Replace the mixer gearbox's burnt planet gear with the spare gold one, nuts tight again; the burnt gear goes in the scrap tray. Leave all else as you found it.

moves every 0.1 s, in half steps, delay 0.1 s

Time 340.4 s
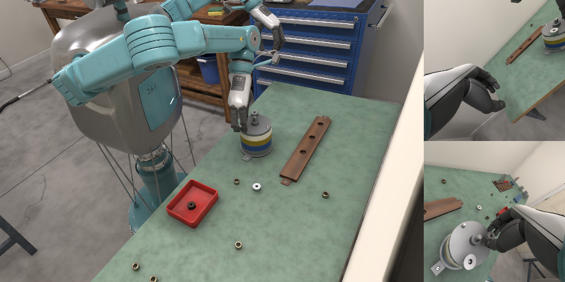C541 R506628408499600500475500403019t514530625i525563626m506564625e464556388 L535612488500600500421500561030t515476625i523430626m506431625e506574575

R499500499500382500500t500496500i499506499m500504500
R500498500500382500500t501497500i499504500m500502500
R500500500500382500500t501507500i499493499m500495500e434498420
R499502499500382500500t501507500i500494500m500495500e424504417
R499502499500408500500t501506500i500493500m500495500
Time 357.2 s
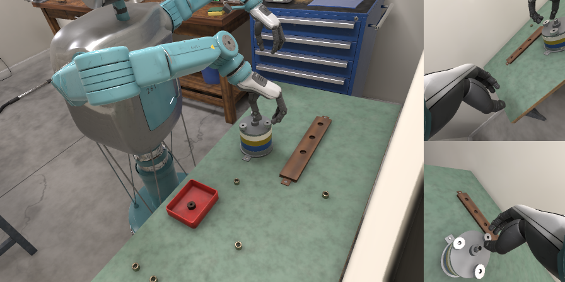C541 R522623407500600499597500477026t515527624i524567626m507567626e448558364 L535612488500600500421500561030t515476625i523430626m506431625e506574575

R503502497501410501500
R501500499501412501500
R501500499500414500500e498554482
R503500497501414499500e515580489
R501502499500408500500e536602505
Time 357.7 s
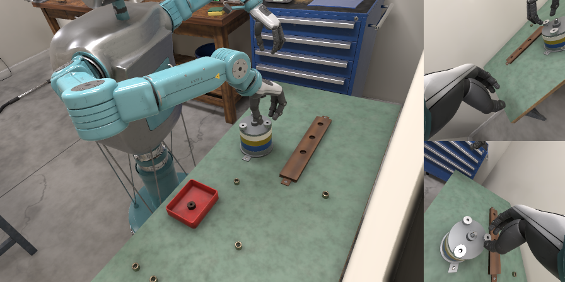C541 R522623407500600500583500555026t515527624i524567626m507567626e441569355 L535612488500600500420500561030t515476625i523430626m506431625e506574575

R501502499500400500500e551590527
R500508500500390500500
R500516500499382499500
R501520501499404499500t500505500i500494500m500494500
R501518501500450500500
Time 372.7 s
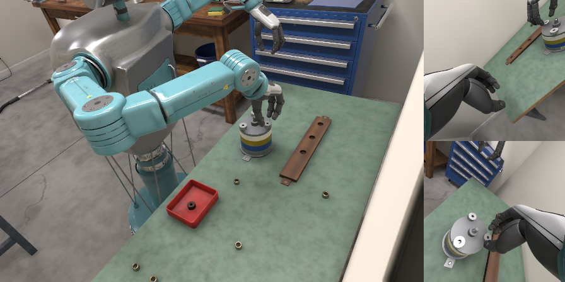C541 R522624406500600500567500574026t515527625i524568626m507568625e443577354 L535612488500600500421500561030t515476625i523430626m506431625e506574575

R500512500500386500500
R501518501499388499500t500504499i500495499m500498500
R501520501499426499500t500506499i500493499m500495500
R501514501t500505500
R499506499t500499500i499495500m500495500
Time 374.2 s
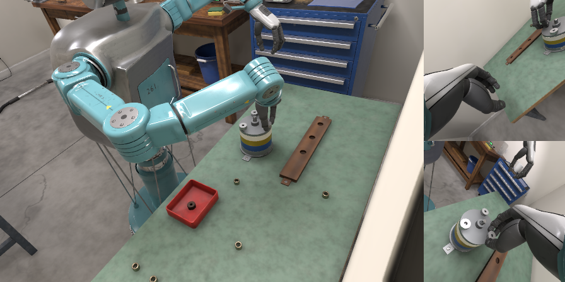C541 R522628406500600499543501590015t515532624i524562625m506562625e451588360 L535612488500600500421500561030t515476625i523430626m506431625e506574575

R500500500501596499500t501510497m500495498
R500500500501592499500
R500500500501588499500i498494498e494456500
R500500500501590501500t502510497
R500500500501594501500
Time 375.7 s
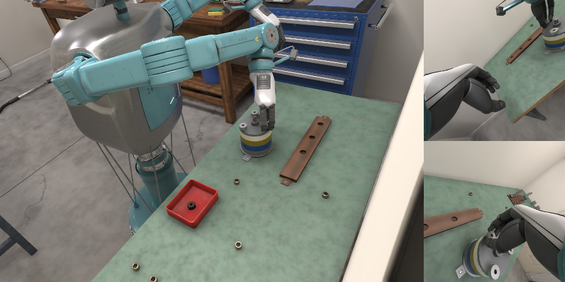C541 R523628407499600500474500403015t516532624i524562625m506562624e469567390 L535612488500600500421500561030t515476625i523430626m506431625e506574575

R499500499500592500500t500505499i499497499m500498499e521516564
R500496500500544500500t500501500i500501500m500501500
R499492499500480500500t500499500e495494485
R500482500501420499500t500499500i500502500m500502500e477462448
R501478499501386499500t500498500i500502500m500503500e464434436
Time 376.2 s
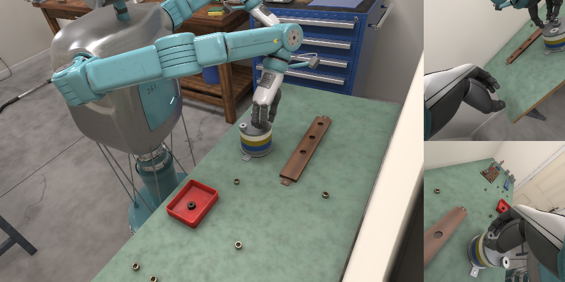C541 R522627407499600500441499420018t516530624i524563625m506562624e473570401 L535612488500600500421500561030t515476625i523430626m506431625e506574575

R500484500500378500500i500502500e453434432
R499492499500378500500t500498500i500503500m500502500e450456421
R497498500500378500500t500498500m500502501
R497498500500378500500
R499500501501378501500e434498409
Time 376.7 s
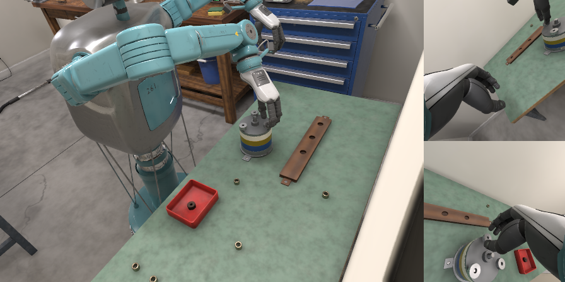C541 R522624407500600499546499411024t515527624i524567625m506566625e462558382 L535612487500600500421500561030t515476625i523430626m506431625e506574575

R500500500501378501500
R499502499501378501500t500499500m501501500e428524415
R497502497500386500500
R499500499501400499500
R501502499503410500500
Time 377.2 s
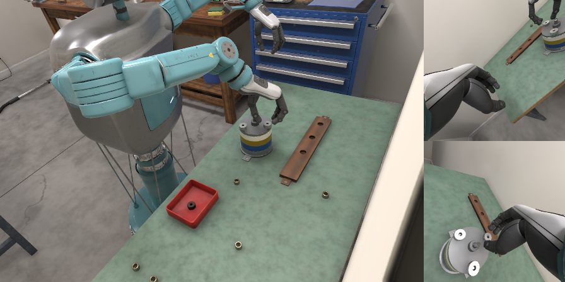C541 R522624407500600499600500498026t515527624i524567625m507567625e445561360 L535612487500600500421500561030t515476625i523430626m506431625e506574575

R503500497501416501500
R501500499500418500500
R503500500500416500500e517574493
R503502500500408500500e533600505
R500504497500400500500e550590525
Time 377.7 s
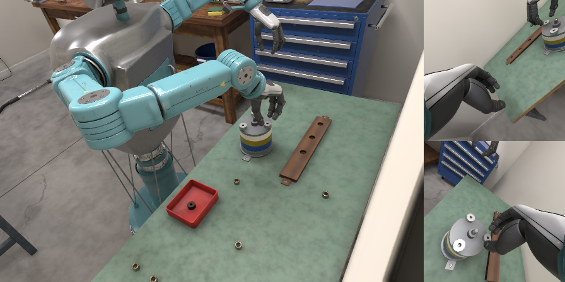C541 R522624406500600500573500568026t515526624i524567625m507568625e442574355 L535612488500600500420500561030t515476625i523430626m506431625e506574575

R500508497500392500500
R500516500499382499500
R500520503499404499500t500504500i500496500m500495500
R500518503500450500500
R500510500t500504500i500496500m500495500
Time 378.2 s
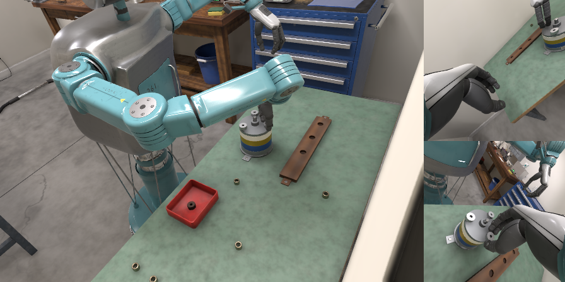C541 R522627406500600501493499600022t515528624i524565625m507565625e458588367 L535612488500600500420500561030t515476625i523430626m506431625e506574575

Rt500503500i500496500m500495500
Rt500499500i500496500m499500500
Rt500498500i500495500
Rt500504499i500499500m500497499
R501500499499508499500t501509498i499497498m500494498
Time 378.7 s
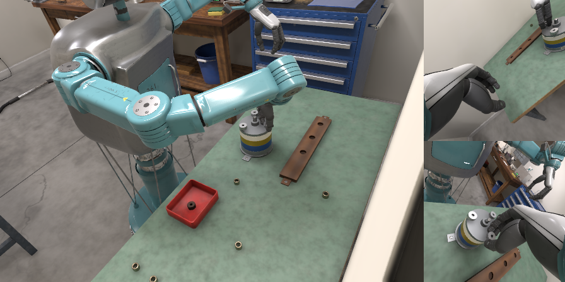C541 R522628407500600501491499600018t515529624i524561626m506563626e460588369 L535612488500600500421500561030t515476625i523430626m506431625e506574575

R501500499499550499500t501511498i499496498m500493498
R500500497500594500500t500509498m500494498e432494429
R500500497500608500500t500509498
R499500499501604499500t500510497i499494498m500493497e436466449
R499500499501598499500t501510497
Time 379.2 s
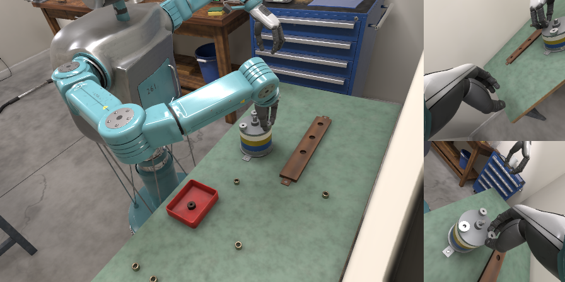C541 R522628406500600499551501586015t515532624i524561625m507562626e449587358 L535612488500600500421500561030t515476625i523430626m506431625e506574575

R499500499501592499500
R500500500503590500500i498494498m499492497e483456493
R500500500501592499500
R500500500500594500500
R500500500500596500500e534476528
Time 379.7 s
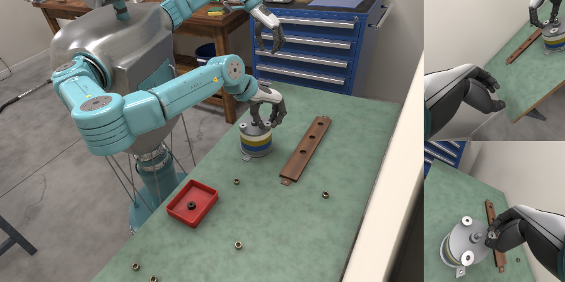C541 R522628407500600500598500519015t515532624i524561625m506562626e442576354 L535612488500600500421500561030t515476625i523430626m506431625e506574575

R500500500500608500500
R500500500500618500500e567478563
R500500500500624500500
R500500500500624500500
R500500500500622500500e566486594
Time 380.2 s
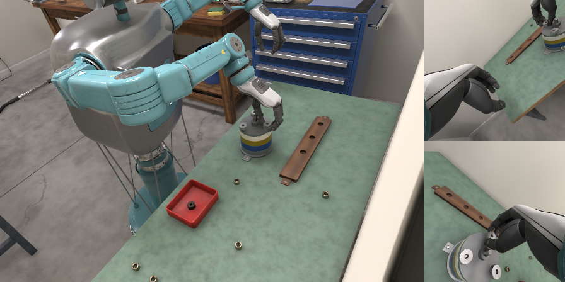C541 R522628407500600501568501426015t516531624i524561625m506561625e456571367 L535612488500600500421500561030t515476625i523430626m506431625e506574575

R499502501499622501500e555472600
R499500501497624500500e547468606
R500500500497624500500e540494597
R500500500499622499500
R500500500500610500500t500508498i500496499m500496498e527526575
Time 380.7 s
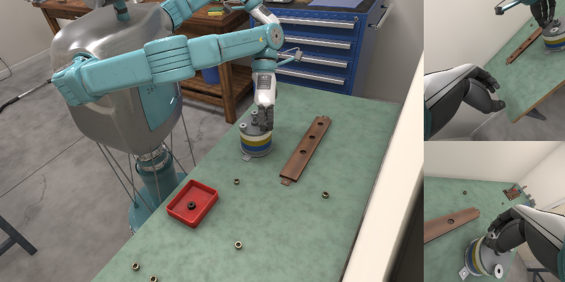C541 R523628407500600500463500407015t516531624i524561625m506561625e470568392 L535612488500600500420500561030t515476625i523430626m506431625e506574575

R500498500500568500500t500502500i500499500m500499500
R500494500500512500500t500499500i500501500m500501500
R499488499500448500500i499501500m500501500e487480464
R500478500500402497500t500498500i499502500m500502500e468440442
R500478500501380499500t500498500i500502500m500503500e459430434
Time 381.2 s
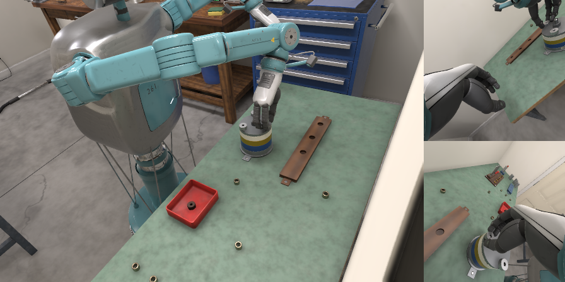C541 R522627407499600500449499414019t516529624i524563625m506563626e473570399 L535612488500600500421500561030t515476625i523430626m506431625e506574575

R499488499500376500500i500503500m500504500e452442428
R500496500500378500500t499498500i500503500e447466415
R499500499500378500500
R497498500501378501500
R497500500501378501500i500501500e431504409
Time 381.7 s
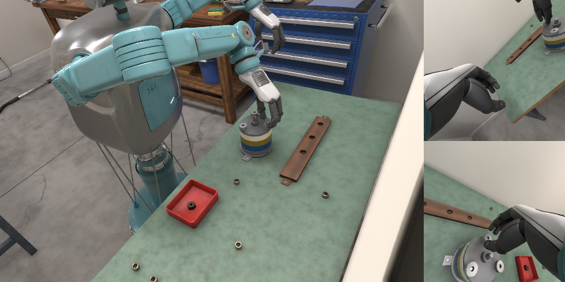C541 R522624407500600499555500417025t515527624i524566625m506567626e460557379 L535612488500600500421500561030t515476625i523430626m506431625e506574575

R500500500501378501500
R499502499500380500500e433526425
R500502497501394499500
R500500497503406500500
R501502499501414501500
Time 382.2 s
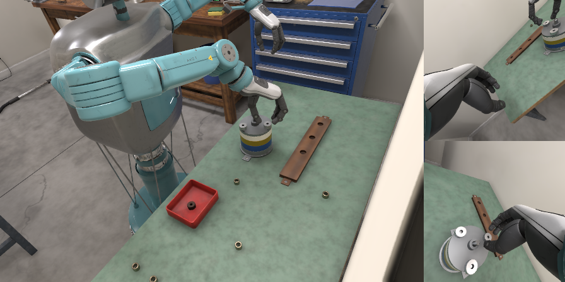C541 R522624407500600499600500506026t515527624i524567625m506567626e444562359 L535612487500600500421500561030t515476625i523430626m506431625e506574575

R503500497500416500500
R501500499500418500500e506564487
R501500499500414500500e524590497
R501502499500404500500e542598516
R501504499500394500500
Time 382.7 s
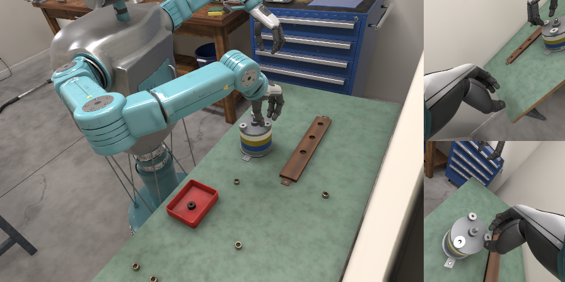C541 R522624406500600500567500574026t515527624i524567625m506567626e443577354 L535612488500600500420500561030t515476625i523430626m506431625e506574575

R500514500500386500500
R501520501499388499500t500503500i500497500m500496500
R501518501499426499500t500505500i500495500m500494500
R500512500499470499500t500505500i500495500m500494499
R499506499t500504500i500495500m500494499
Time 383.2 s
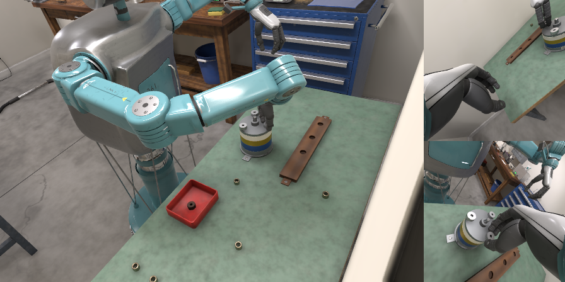C541 R522628406500600501492499600019t515530624i524564625m506563626e459588368 L535612488500600500421500561030t515476625i523430626m506431625e506574575

Rt500499500i500495500m500499500
Rt500503499i500499499m500498499
Rt501509498i499498499m500496498
Rt501514496i499496498m500494497
R501502499500528500500t501514496i499495498m500493497
R501502499499574501500
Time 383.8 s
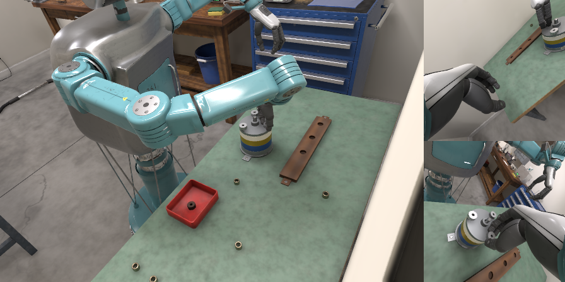C541 R522628406500600500491500600015t515531624i523562625m506562625e460588369 L535612488500600500421500561030t515476625i523430626m506431625e506574575

R499502499500604500500t501511497m499494498e428492428
R499502499501606499500t501512497m499493498e430472438
R499502499501602499500i499494499
R500502500501596499500
R500502500501590499500i499494498m500493497
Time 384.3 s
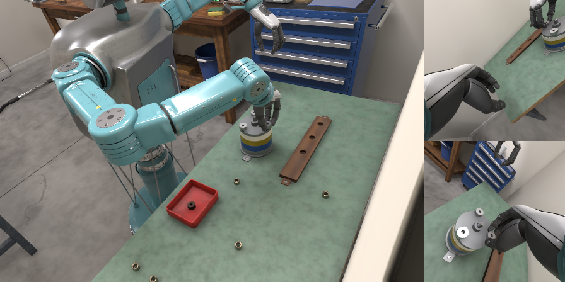C541 R522628406500600499566501575015t515532624i524562625m506562625e445584355 L535612488500600500421500561030t515476625i523430626m506431625e506574575

R500502500500588500500e490452499
R500502500501592501500
R500502500500594500500
R500502500500602500500e545476537
R500502500500614500500
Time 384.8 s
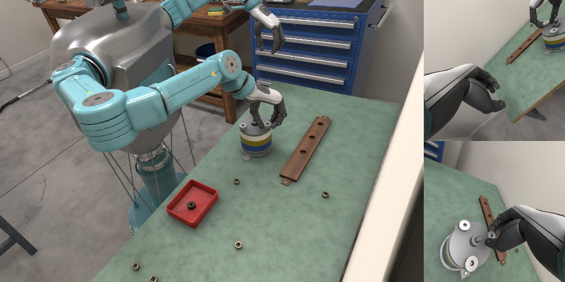C541 R522628407500600500600500503015t515532624i524562625m506562625e444575356 L535612488500600500421500561030t515476625i523430626m506431625e506574575

R500502500500622500500
R500500500500624500500e577490585
R500502500500624500500e572492591
R500502500500624500500e562486595
R500502500499624501500t501508497i499497499m500495498e550474600
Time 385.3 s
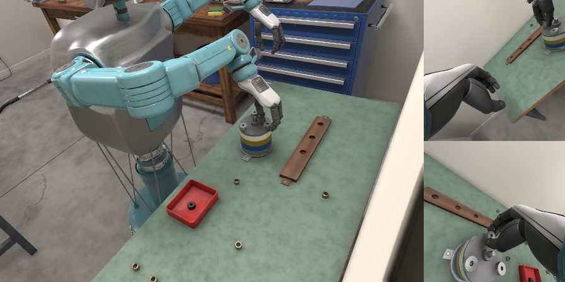C541 R522628407500600500550500413015t515532624i524561625m506561625e462571374 L535612488500600500420500561030t515476625i523430626m506431625e506574575

R500502500499622501500t502510497i499496499e543472605
R501500499499622499500t503511497m500494498
R501500499499622499500t505510497m500495498e533530580
R501500499500592500500t507509498e522524562
R503500500499544499500t509510498i499495499
